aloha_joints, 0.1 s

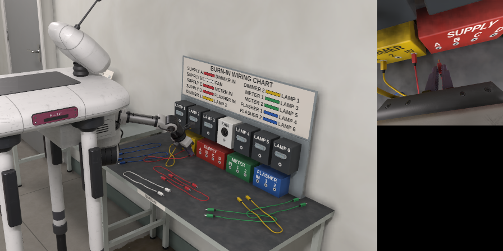R joints -73 94 99 107 -68 -53 -44, 824 168 49, 57 1 -82, 1 -100 0, 10. Torso joints 589. Camera -460 -1277 922, 62 70 -35, 76 -65 4
[-1.268, 1.649, 1.727, 1.862, -1.179, -0.920, -0.772, 0.09, 0.589]

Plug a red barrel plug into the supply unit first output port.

[-1.266, 1.646, 1.727, 1.857, -1.177, -0.918, -0.770, 0.00, 0.590]
